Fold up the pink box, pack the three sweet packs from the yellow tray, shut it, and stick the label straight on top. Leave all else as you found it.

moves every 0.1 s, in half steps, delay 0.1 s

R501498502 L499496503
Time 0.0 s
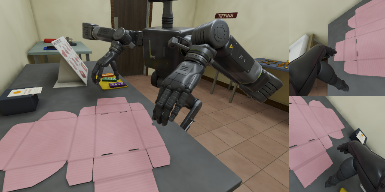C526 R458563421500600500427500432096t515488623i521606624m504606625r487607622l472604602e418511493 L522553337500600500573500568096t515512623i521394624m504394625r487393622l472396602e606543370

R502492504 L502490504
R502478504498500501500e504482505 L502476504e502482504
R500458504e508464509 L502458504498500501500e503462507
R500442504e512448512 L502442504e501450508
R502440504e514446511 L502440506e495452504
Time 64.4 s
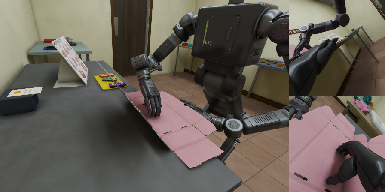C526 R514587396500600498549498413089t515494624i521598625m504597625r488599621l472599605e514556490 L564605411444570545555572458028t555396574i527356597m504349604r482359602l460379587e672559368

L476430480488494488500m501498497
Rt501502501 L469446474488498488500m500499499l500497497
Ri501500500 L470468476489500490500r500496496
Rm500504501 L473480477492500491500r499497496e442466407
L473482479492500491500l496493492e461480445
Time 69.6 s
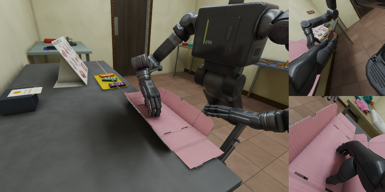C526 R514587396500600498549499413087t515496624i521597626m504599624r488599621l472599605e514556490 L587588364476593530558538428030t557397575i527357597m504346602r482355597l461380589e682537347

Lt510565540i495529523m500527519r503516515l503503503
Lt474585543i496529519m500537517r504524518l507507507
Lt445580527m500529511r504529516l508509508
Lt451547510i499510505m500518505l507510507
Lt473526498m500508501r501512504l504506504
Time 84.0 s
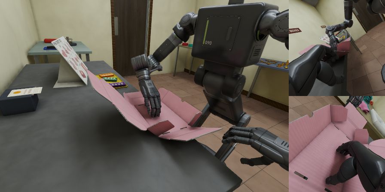C526 R514587396499600498549499413088t516495624i521597626m503598624r488599621l472599605e514556490 L573578327467581548546559434052t515486624i521419625m504420625r488419622l473417609e657539329

hold
L474512490501502502500
L450522485503502503500
L432520499505504502500
L433506521
L447472534491504495500
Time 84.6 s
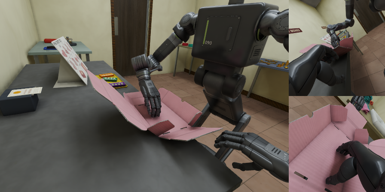C526 R514587396500600498549499413088t516495624i521597626m504598624r488599621l472599605e514556490 L564581326466579551544561434052t515487624i521419625m504420625r488419622l473417609e645545329

L463440540483506490500e505472481
L471420543474508485500
L468420551473510483500
L462430558471510484500
L459440566472512486500
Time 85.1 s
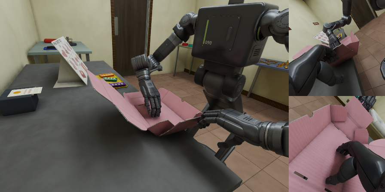C526 R514587396499600498549499413088t516495624i521597626m504598624r488599621l472599605e514556490 L555566336478590538545544422051t515487624i521419625m504420625r488419622l473417609e643537323

L458454573475510487500
L456466580480508489500m500499501
L456482584486506493500
L458496584
L461516580497502499500
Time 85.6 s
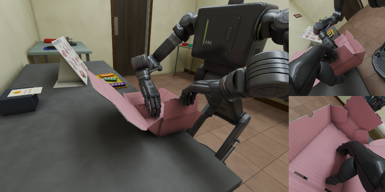C526 R514587396500600498549499413088t516495624i521597626m504598624r488599621l472599605e514556490 L546558354489597522542525413051t515487624i521419625m504420626r488419622l473417609e630538322

L463530575500500500500
L472546556503500501500m500498500
L482552534
L491540515503500501500
L497514503i500500501
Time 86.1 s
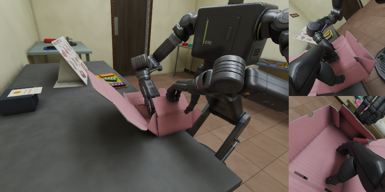C526 R514587396500600498549499413088t516495624i521597626m504598624r488599621l472599605e514556490 L539567369489597523541526413052t515486624i521419625m504419625r488419622l473417609e625544327

L505484487
L512462473
L517448460m500501500
L522448451
L527458436
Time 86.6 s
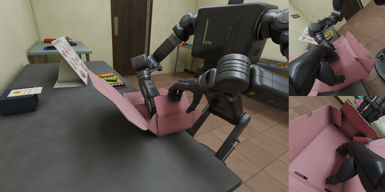C526 R514587396500600498549499413088t516495624i521597626m504598624r488599621l472599605e514556490 L541560363488597523541526413051t515486624i521420626m504420625r488419622l473417609e627540323

L532474427503500501500
L535486424507500501500
L537492421510500502500e543476488
L535496424510500502500
L530498433508500503500
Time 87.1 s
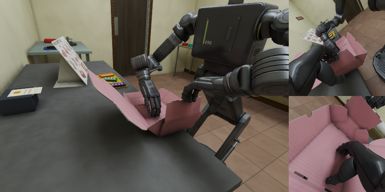C526 R514587396500600498549499413088t516495624i521597626m504598624r488599621l472599605e514556490 L550555345487595528541531414051t515487624i521420626m504420625r488419622l473417609e637534320

L517498458505500502500
L506498484
hold
hold
L496500502
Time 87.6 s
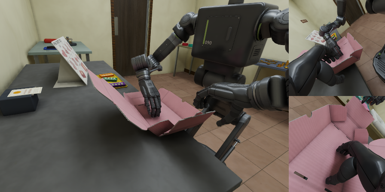C526 R514587396500600498549499413088t516495624i521597626m504598624r488599621l472599605e514556490 L553555338485594531540534415051t515487624i521420626m504420625r488419622l473417609e639533320

hold
hold
L496500502
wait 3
R507486510504502498500t499511502i500494500m500497501r500493500l500494503 L491480508492500497500t500505500i500495500m500495500r500495500l500496501
R512452512504506498500t500527501i500486501m500493501 L480464520482500493500t500511500i500489500m500489500r500489500l500493500
R510414513500510500500t501541497i500479500m500488500e487488499 L464456542473500488500t500516500i500485500m500485500r500485500l500490498
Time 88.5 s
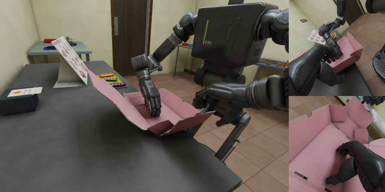C526 R515586397500600500548500412078t516502625i521593626m504597625r488595621l472596607e514556491 L552553339486595528541531414057t515489624i521417626m504417626r488416622l472413609e637532319

R503398518499514498500t502539493i500479499m500488500r500497500l501497501 L452464565472500486500t500513500i500487499m500487500r500488500l500491497
R491416534496516495500t499489499i500508499m500499500 L443482586475500487500l500492497
R475440552492516492500t498478501i500510499m500498500r500493500l500494501 L438500599478500490500
R463462566489514490500t498479502i500504499m500495500r500495500l500493501 L439514605484498494500
R471476549492510491500i500497499m500495500r500495500l500494500 L460510574
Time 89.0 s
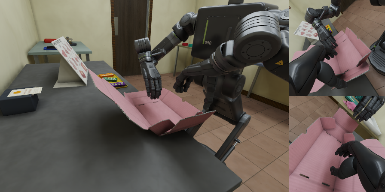C526 R514568403502600497538496408051t515520624i521585626m504587625r488589621l473590609e511552495 L541548353496600509543509410087t515504624i521402625m504402626r488402622l473402606e621531318

Rt500499500i500499500m500499500r500495500l500496500 L485504531497500499500
Rt500499500i500499500m500498500l500499500
Ri500498500
hold
hold
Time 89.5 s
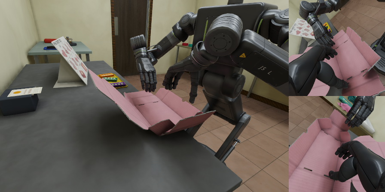C526 R510565409506600493534491406053t515513624i521581625m504581625r488581621l472583609e511551502 L536550362498600505543505410088t515505624i521401625m504402626r488402622l473402606e613533321

R466488558490512491500l500499500 L470516557495500498500
R434480609479522483500 L445538600489500496500
R409488627477530482500e550472635 L447560599
R407506603479532483500 L470576557
R407522577482534484500 L490598517
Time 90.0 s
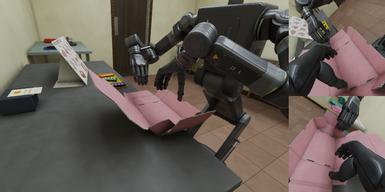C526 R497563427514597479518477404052t515513624i521580625m504581625r488581621l472583609e519547524 L527558377500600500543500410088t515505624i521401625m504402626r488402622l473402606e602538328

R412528558485532487500 L497608503
R433524538489524490500 L500598500
R458516523493516494500 L499580503
R481508511 L498558501498500501500
L500546500
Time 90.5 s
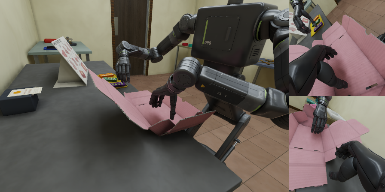C526 R481568437517592466496466406052t515513624i521580625m504581625r488581621l472583609e525547529 L526580379500600500543500410088t515505624i521401625m504402626r488402622l473402606e606545332

L499538498
L498534496
L498522496
hold
hold
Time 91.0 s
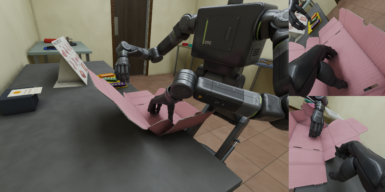C526 R481568438517592466495466406052t515513624i521580625m504581625r488581621l472583609e525547529 L525588379498600500543501410088t515505624i521401625m505401624r488402622l473402606e606548334

Lm499500501
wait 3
R500498496 Lm499500502
hold
hold
R501500497
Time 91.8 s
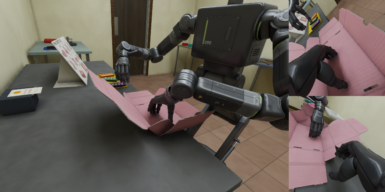C526 R481568438517593466495466406052t515513624i521580625m504581625r488581621l472583609e525547529 L525587379498600501543502410088t515505624i521401625m504402625r488402622l473402606e607548334

hold
Lt500499501m498499502
R488510492502502495500
R467528484508504488500
R446548476511506480500 Lt500499500
R434560470514508477500
R449562463511508480500 Li500502500m500501500
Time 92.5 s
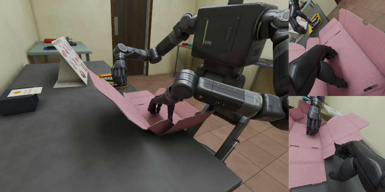C526 R474575435525592470490471405052t515513624i521580625m504581625r488581621l472583609e518549519 L525587379498600501543502410088t515505625i521401625m504402626r488402622l473402606e607548334

R478552459508504488500 Lt500494501i500505501m500502500
R507536456
R521520452 Lt500495501i500501501
R521506458 Lt500496501m500501501
Lt500498501i500499500
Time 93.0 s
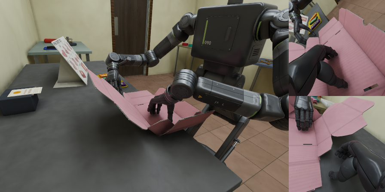C526 R471585426531591473485477404052t515513624i521580625m504581625r488581621l472583609e516552511 L525587379498600500543501410086t515504625i521405626m504402625r488402622l473402606e606548334

L505516496t500497501
R500500500 Lt500494501i500501500m500503501
Lt500490501i500504501m500504501
Lt500487501i500505501
R499498498 Lt500488502
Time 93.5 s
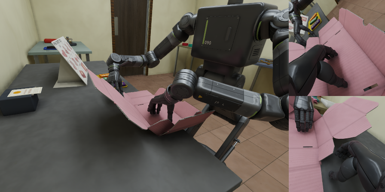C526 R473585423531591473485477404052t515513624i521580625m504581625r488581621l472583609e516553510 L525587379499600500543501410085t515503625i521404626m504401625r488402622l473402606e606548334

R511494504498502501500 Lt500490501i500504500
R531488515495502504500 Lt500492501
R554478520488504512500
R574466516478506520500 Lt500493501i500502501m500503501
R583460496478508520500 Lt500495501i500501501
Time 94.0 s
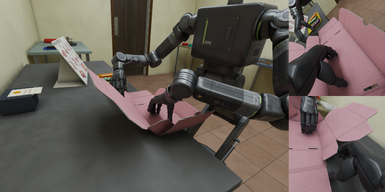C526 R480582426525591467485471406052t515513624i521580625m504581625r488581621l472583609e521553516 L525587379499600500543501410084t515502625i521405626m504401625r488402622l473402606e606548334

R581464471485510515500 Lt500497500i499500500m500502501
R571476443492516508500i501500500
R559492424496526502500e541540469 Lt501494501i500501500m500503501
R541504419499530498500 Lt501495501
R524512424499524498500 Lt500497501i500499500
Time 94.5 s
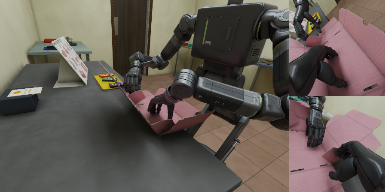C526 R498576413510589456472460413052t515513624i521579625m504581625r488581621l472583609e537561519 L525587379499600500543501410084t515502625i521405626m504401625r488402622l473402606e606548334

R510514443500514500500i500501501 Lt500498500m500502500
Ri500501500
R496498506501498502500 Lt501497501
R492488536500492500500
R478488564500482500500 Lt500499501
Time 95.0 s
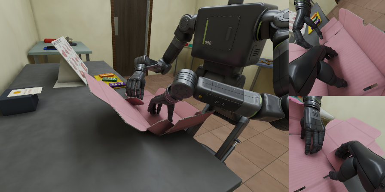C526 R498577409508589456468460414052t515513624i521580625m504580625r488581621l472583609e538563516 L525587379499600500543501410084t515502626i521405626m504401625r488402622l473402606e606548334

R456494584501472497500e458444564 Lt500497500
R440504593502466499500e457446551 Lt501493501i500503501m500504501
R440510587501464502500e465460530 Lt501489501i500505501m500505501
R461510580500462509500e476470521 Li500504500
R493504575498456516500 Lt501490501
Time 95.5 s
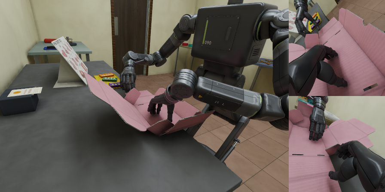C526 R487578430518590460494460409052t515513624i521581625m504580625r488581621l472583609e530552527 L525587379499600500543501410083t515502625i521405626m504401625r488402622l473402606e606548334

R526500569495452519500
R546498565496450521500 Lt500493501i500502501m500503501
R564502562496450521500 Lt500496500i500500501m500502500
R584510557498454520500 Lt500499500i500499500m500501500
R598520556497460519500
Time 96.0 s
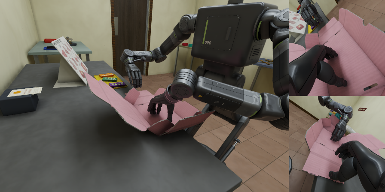C526 R499579447517592463537460416052t515513624i521581625m504580625r488581621l472583609e534547536 L525587379499600500543501410081t515500625i521406627m504403625r488402622l473402606e606548334

R604528555499464518500 Lt500501500i500498499
R602534554500468515500
R601536552502470514500 Lt500502500i500497500m500499501
R599538547501474513500
R593542538502478510500 Lt500502499
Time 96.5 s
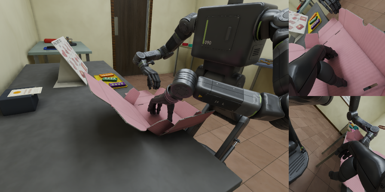C526 R525587461513593467564467430052t515513624i521581625m504580625r488581621l472583609e550541548 L525587379499600500543501410083t515502625i521404626m504403625r488402622l473402606e606548334

R574536516501486508500 Lt501501500
R550520480 Lt501498500i500501499m501500500
R528508464 Lt501499500
R510502474
Lt501500500i500499500m500499501
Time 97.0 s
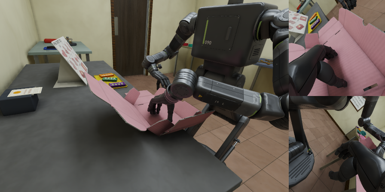C526 R536592460511594468569469434052t515513624i521581625m504580625r488581621l472583609e556542548 L525587379499600500543500410083t515502625i521404625m504403624r488402622l473402606e606548334

R501498497
hold
R498498494 Lt500501500
R495500483 Li500499500
R486498469
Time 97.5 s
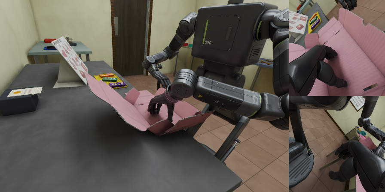C526 R536592459512594468569469434052t515513624i521581625m504580625r488581621l472583609e556542548 L525587379499600500543500410084t515502625i521403625m504403624r488402622l473402606e606548334

R465482465499498498500
R443464470496498495500
R432456473495498493500
R433456466492500492500
R440464452492498492500
